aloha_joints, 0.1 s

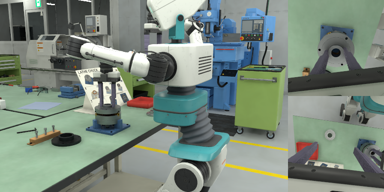R joints 144 55 -101 107 -49 112 -122, 327 -260 1172, 0 0 -100, 0 100 0, 128. L joints 106 22 -101 101 -76 83 3, 421 53 930, -1 0 -100, -96 -27 1, 52. Torso joints 323. Base. Camera -457 1191 1256, 49 -85 -20, -86 -50 0
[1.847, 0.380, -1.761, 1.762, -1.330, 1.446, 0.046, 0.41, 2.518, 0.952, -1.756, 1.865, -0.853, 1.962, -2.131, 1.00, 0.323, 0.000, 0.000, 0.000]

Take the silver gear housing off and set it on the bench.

[1.889, 0.482, -1.739, 1.858, -1.306, 1.481, 0.045, 0.33, 2.519, 0.953, -1.756, 1.870, -0.852, 1.961, -2.129, 1.00, 0.324, 0.000, 0.000, 0.000]
